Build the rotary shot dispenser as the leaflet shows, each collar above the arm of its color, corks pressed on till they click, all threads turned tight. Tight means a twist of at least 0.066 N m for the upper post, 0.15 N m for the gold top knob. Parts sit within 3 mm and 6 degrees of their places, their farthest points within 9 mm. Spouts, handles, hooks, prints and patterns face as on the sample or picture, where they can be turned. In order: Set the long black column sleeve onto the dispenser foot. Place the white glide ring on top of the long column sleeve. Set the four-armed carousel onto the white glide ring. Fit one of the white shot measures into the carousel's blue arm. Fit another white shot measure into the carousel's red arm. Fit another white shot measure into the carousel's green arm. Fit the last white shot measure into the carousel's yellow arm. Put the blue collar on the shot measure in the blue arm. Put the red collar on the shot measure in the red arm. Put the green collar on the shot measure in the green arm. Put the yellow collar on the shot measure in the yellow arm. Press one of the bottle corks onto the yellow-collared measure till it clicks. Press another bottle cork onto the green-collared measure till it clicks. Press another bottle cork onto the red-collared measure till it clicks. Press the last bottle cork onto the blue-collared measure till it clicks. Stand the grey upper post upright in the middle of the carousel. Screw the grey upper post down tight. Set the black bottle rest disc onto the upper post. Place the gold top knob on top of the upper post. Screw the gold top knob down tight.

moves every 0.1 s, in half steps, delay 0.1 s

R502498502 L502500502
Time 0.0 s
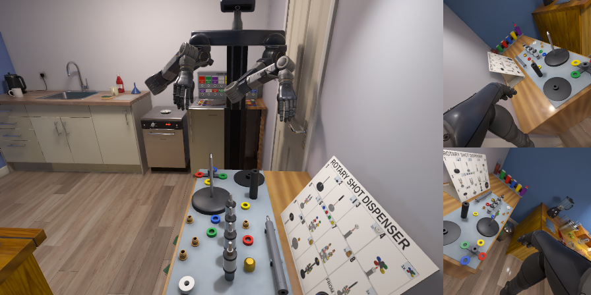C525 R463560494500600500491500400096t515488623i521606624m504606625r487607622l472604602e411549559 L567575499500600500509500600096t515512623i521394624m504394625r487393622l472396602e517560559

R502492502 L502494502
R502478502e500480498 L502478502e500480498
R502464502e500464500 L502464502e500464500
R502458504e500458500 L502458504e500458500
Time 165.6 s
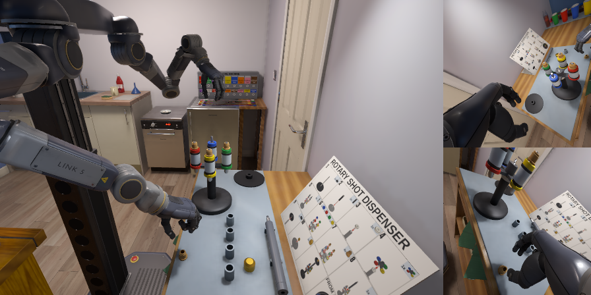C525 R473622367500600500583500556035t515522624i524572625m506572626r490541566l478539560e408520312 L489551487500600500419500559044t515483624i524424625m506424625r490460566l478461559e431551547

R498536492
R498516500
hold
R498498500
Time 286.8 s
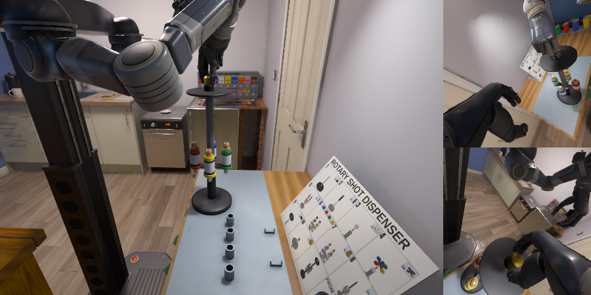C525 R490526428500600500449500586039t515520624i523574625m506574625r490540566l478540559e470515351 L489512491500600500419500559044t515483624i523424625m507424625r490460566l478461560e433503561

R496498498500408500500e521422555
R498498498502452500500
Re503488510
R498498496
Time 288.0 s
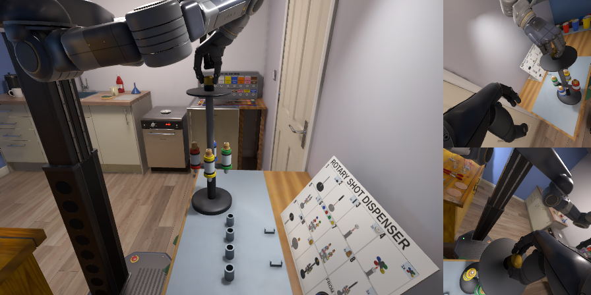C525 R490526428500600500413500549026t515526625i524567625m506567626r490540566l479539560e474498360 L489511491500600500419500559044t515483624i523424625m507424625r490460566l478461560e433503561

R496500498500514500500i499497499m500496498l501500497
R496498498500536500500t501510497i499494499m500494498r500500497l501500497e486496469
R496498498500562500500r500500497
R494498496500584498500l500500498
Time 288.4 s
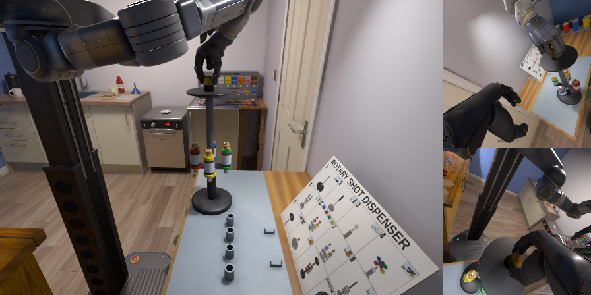C525 R491526428500600499424500565024t515528624i524567625m506567625r490540562l479539556e472497356 L489511491500600500419500559044t515483624i523424625m507424625r490460566l478461560e433503561

R496498496502598498500t502510498r500500497l500500498
R498498496502602500500t502511498i499496499l500500498e442484423
R498498498500602500500
R496500498500598500500r500501498l500501498e453480455
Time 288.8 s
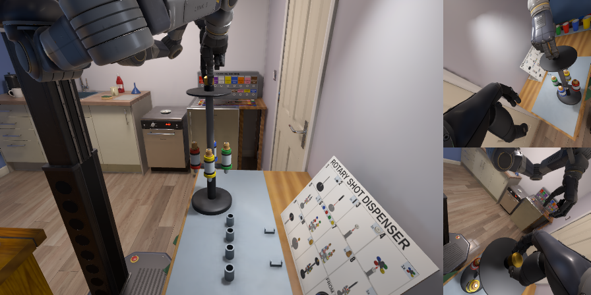C525 R490526428500600500487500599024t514528624i524567625m506567625r490540559l479539554e462496340 L489511491500600500419500559044t515483624i523424625m507424625r490460566l478461560e433503561

R496500498500594498500e470500470
R498500498500594498500e487502487
R498500498500594500500r499501499l500501499e508508506
R498498498500596500500e525500525
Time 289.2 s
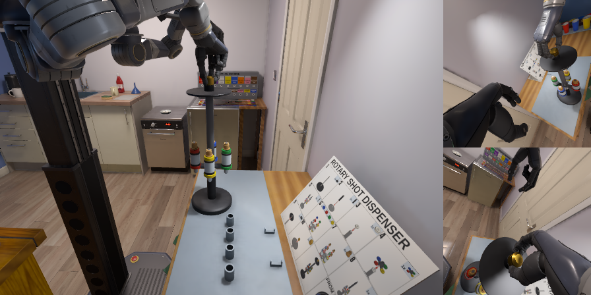C525 R490526428500600500556500583024t515528624i523567625m506567625r491541558l479540552e454493333 L489511491500600500419500559044t515483624i523424625m507424625r490460566l478461560e433503561

R498498498498598500500e535476544
R498500498498600498500i500494499r500501499l500501499e546468564
R498500498500604498500
R498498498500604500500e545456594
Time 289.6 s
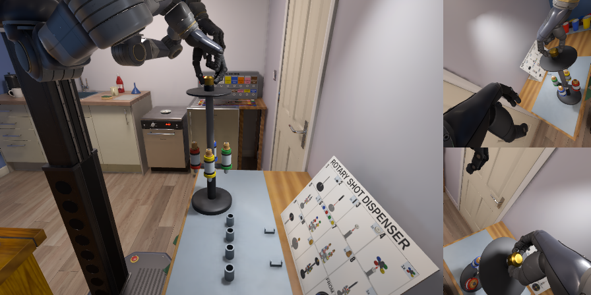C525 R490526428500600500597500524024t515528624i524567625m506567625r490542557l478542551e461490341 L489511491500600500419500559044t515483624i523424625m507424625r490460566l478461560e433503561

R498498498500602500500
R498498498500570498500
hold
R498498496500504500500
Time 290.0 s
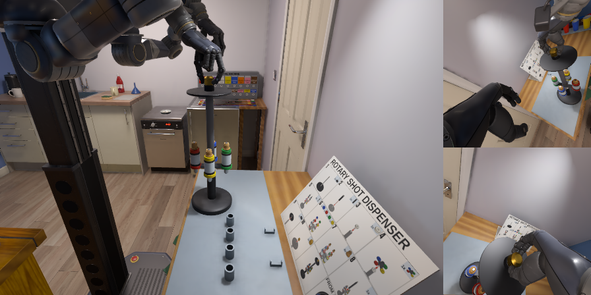C525 R490526428501600500593499464024t515528624i524567625m506567625r490542556l478542551e469482359 L489511491500600500419500559044t515483624i523424625m507424625r490460566l478461560e433503561

hold
Rt501509498i499496499m500496499r500501500
Rt500504499i499498499m500499499
Rt499500500i500501500m500501500r500499500
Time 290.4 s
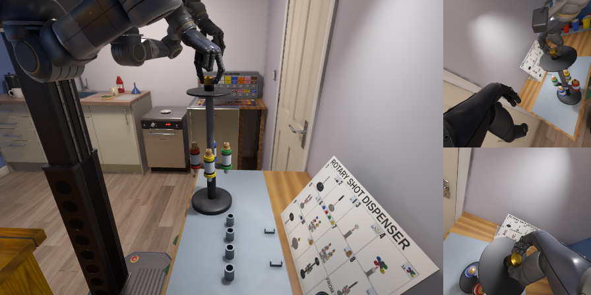C525 R490526428500600500593500464024t515528624i525567625m506566625r490542556l478542551e469482360 L489511491500600500419500559044t515483624i523424625m507424625r490460566l478461560e433503561

R496500496500490500500t500498500i500502500m500502500r500499500
R496498496500476500500t500497500i500503500m500503500
R498500496500446502500t500496500i500504500m500504500e483522447
R498500496500412502500t500494500i500505500m500506500r500500503l500499503
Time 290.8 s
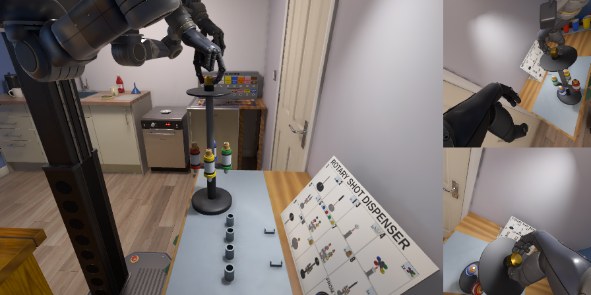C525 R490526428500600500597500478029t515525625i524569625m506569625r490542556l478542551e469483358 L489511491500600500419500559044t515483624i523424625m507424625r490460566l478461560e433503561

R496500496502396500500m500504500r500499503
R496498496502396500500i499502500r500499507l501498506e468582422
R498498496500396500500l500499503
R498498498500396498500
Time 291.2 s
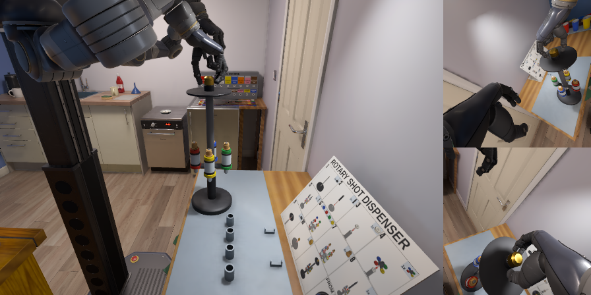C525 R490526428499600499586501551039t515520625i524574625m506574625r490540561l478540555e463496341 L489511490500600500419500559044t515483624i523424625m507424625r490460566l478461560e433503561

R498500502502396500500r500500502l501499503
R498500502502396500500r500500502l501499503e511558513
R498500500500394500500r500500502
R498500498500392498500l500500502
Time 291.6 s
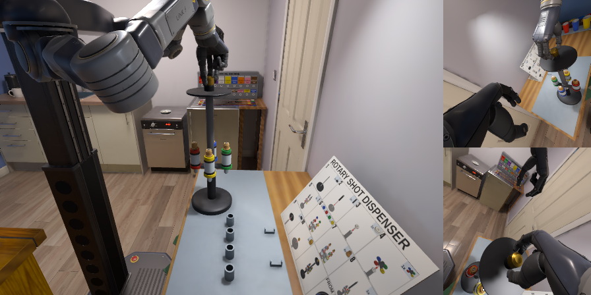C525 R490526428499600500525500597039t515520625i523574625m506574625r490540565l479539558e462512339 L489511491500600500419500559044t515483624i523424625m507424625r490460566l478461560e433503561

R496500498500390498500r500500501l500500501
R496500500500390500500e542484568
R496500500500390500500e535440558
R498498500500390498500e525410555
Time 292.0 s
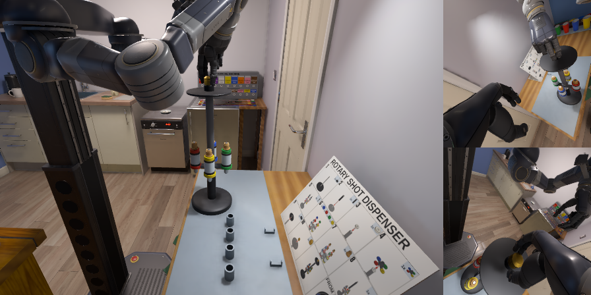C525 R490526428499600500445500584039t515520625i523574625m506574625r490540566l479539560e470514352 L489511491500600500419500559044t515483624i523424625m507424625r490460566l478461560e433503561

R498496498500416498500e519424551
R498496498500460500500
hold
hold
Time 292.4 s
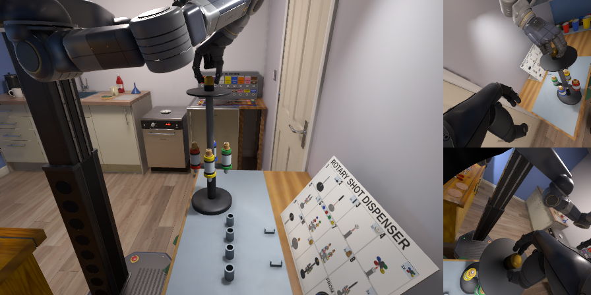C525 R490526428500600499412500548039t515520625i523574625m506574625r490540566l479539560e474500361 L489511491500600500419500559044t515483624i523424625m507424625r490460566l478461560e433503561

hold
hold
Rt500505500i500496500m500497501e498490498
R496500500t500513500i500488500m500489501
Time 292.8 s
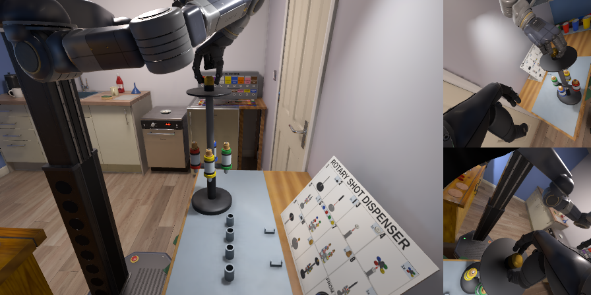C525 R490526428500600500412500548039t515520625i523574625m506574625r490540566l479539560e474501361 L489511491500600500419500559044t515483624i523424625m507424625r490460566l478461560e433503561

R496500498500502500500m500489500e496484494
Rt501503499i500499499m500498499e494482492
R496498496502504498500t501506498i500500499m500501499r500500498l500501498
R496500498502508500500t501508497m500500498r500500497l501500497
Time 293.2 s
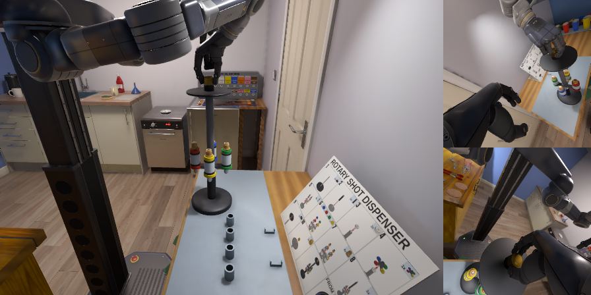C525 R490526428500600500413500549026t514526625i524567625m506567625r490540566l479539560e473497360 L489511491500600500419500559044t515483624i523424625m507424625r490460566l478461560e433503561

R496498498500530500500t501509498i499497500m500497499
R496498498500554500500i499496499r500500497l501501497
R494498498500578500500r500500497l501500498e466500434
R494498498500594500500l500500498
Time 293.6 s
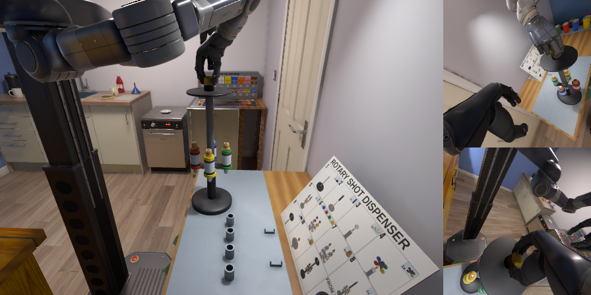C525 R491526428500600499431500573024t514527624i523567625m506567625r490540562l479540556e471498354 L489511491500600500419500559044t515483624i523424625m507424625r490460566l478461560e433503561

R496498496500598498500t502508498r500500497l500500498
R496498498502600498500l500500498e440472433
R496498498502598500500e447476447
R496498498500596500500r500501497l500501498e466492468
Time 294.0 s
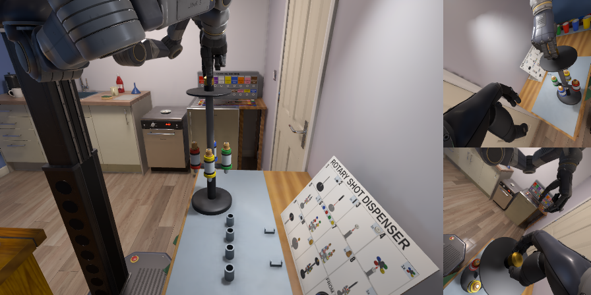C525 R490526428500600499499501600024t514528624i523567625m506567625r490540559l479540553e459494338 L489511491500600500419500559044t515483624i523424625m507424625r490460566l478461560e433503561

R496500500500594500500e485508483
R498498500500592498500e500504498
R498498500500592498500e515494517
R498500500500594498500m500497499r499501499l500501499e528484534
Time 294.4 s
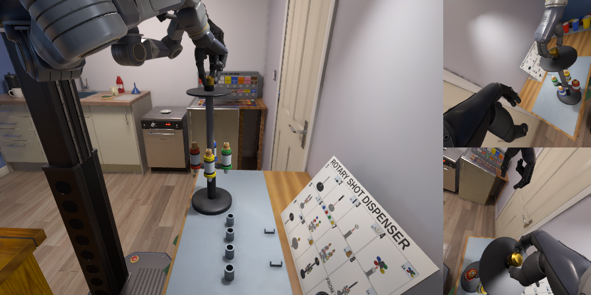C525 R490526428500600500564500577024t514528624i523567625m506567625r491541557l479541552e455493333 L489511491500600500419500559044t515483624i523424625m507424625r490460566l478461560e433503561

R498498500500598500500e545484556
R498498500500600500500
R500498500500592500500e542460578
R498498498498578500500
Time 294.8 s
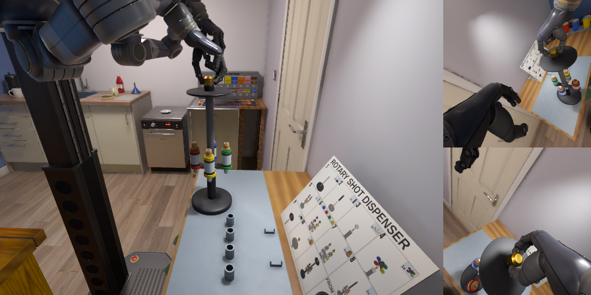C525 R490526428500600501599500515024t515528624i523567625m506567625r490542556l478542551e462488343 L489511491500600500419500559044t515483624i523424625m507424625r490460566l478461560e433503561

R498498498498562500500
R498498498498546500500
R498498496500534500500
R498498496500524500500
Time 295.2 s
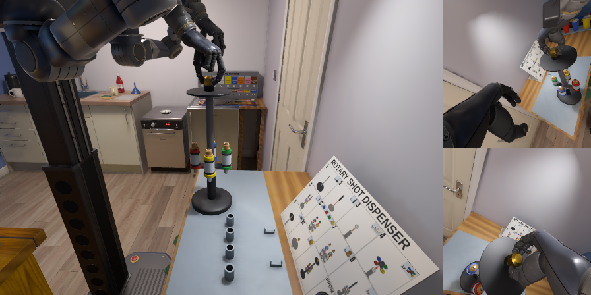C525 R490526428500600500596500473024t515528624i523567625m506567625r490542556l478542551e468482356 L489511491500600500419500559044t515483624i523424625m507424625r490460566l478461560e433503561

R498498496500516500500
hold
hold
hold
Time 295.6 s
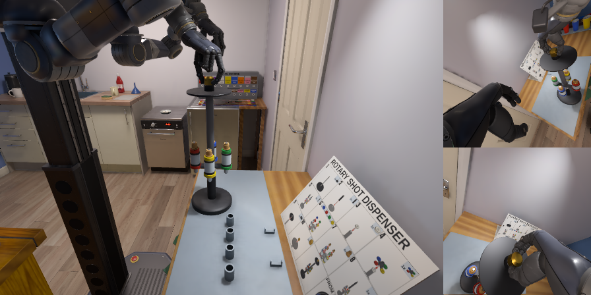C525 R490526428500600500593500464024t515528624i523567625m506567625r490542556l478542551e469481360 L489511491500600500419500559044t515483624i523424625m507424625r490460566l478461560e433503561

hold
hold
R498496496
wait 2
R498498496t501505499m500499500r500501500
R498498496500496500500t500502500i500499500
R498498496500488500500t500499500i500501500m500501500r500499500
R498498496500472500500t500498500i500503500m500503500r500499500
R498498496500438500500t500497500i500504500m500504500e481526441
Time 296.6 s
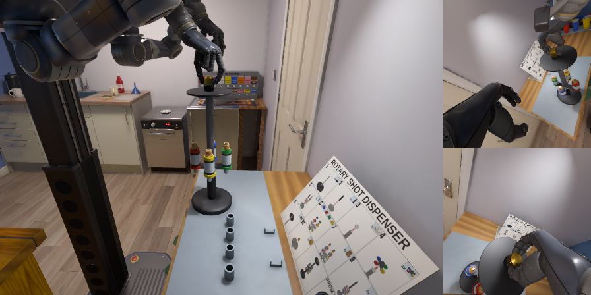C525 R490526428500600500595500468026t515526624i524567625m506567625r490542556l478542551e469482359 L489511491500600500419500559044t515483624i523424625m507424625r490460566l478461560e433503561

R496500496500408500500t500496500i500505500m500505500
R496500496502396500500i500503500
R496498496502396500500t500497500m500503500r500500503l500499503e468584426
R498498498502396500500t500498500i500501500r500499503
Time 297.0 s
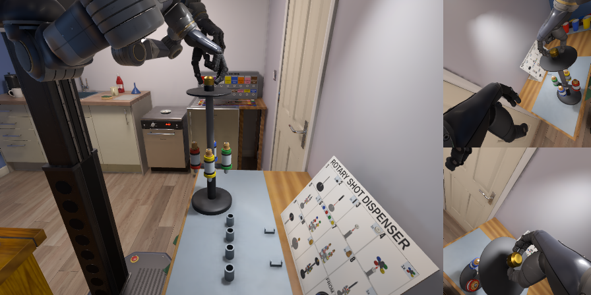C525 R490526428499600499596501528035t515522624i524572625m506572625r490541556l478542551e464493343 L489511491500600500419500559044t515483624i523424625m507424625r490460566l478461560e433503561

R498500500500396500500t500498500r500499507l501498506
R498500500500396500500
R498500500500394500500l500500503e515556519
R498500500500394498500r500500502l500500502
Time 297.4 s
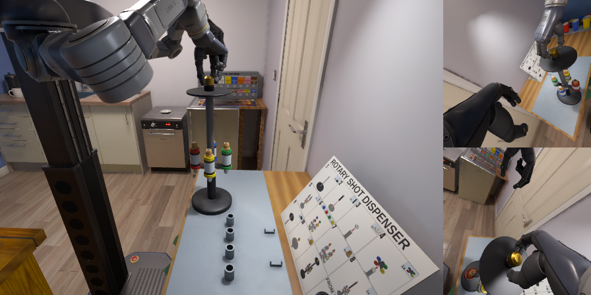C525 R490526427499600500549501587038t515520624i524573625m506573625r490540562l479539556e461510338 L489511491500600500419500559044t515483624i523424625m507424625r490460566l478461560e433503561

R498498500502392498500r500500502l500500502
R496500500500390500500r500500502e544508568
R496500498500390500500r500500502e542472566
R498500500500390498500e535436558
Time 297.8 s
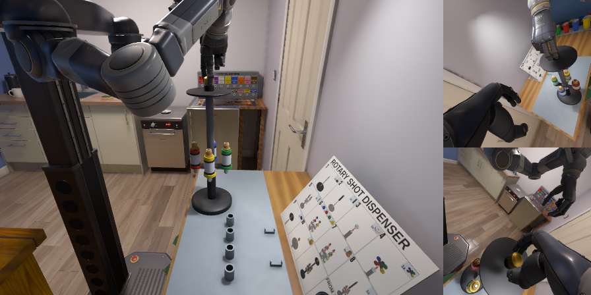C525 R490526428499600500470500595038t515520624i524573625m506573625r490540565l478539559e468516349 L489511491500600500419500559044t515483624i523424625m507424625r490460566l478461560e433503561

R498498500500392498500e527408561
R496498498500424500500e517430547
R496498498502470500500
R498498496
